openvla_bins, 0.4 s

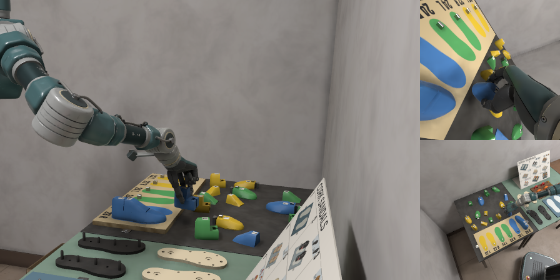R -77 170 1257, 25 96 13, 27 -20 94, 35, tips 15 21 124, 24 71 125, 7 71 126, -10 40 59, -21 40 53. Base. Camera 511, 4 -98 -21

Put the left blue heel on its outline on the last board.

65 115 145 128 123 128 54 128 128 128 128 128 128 128 128 128 128 128 127 128 129 127 128 128 128
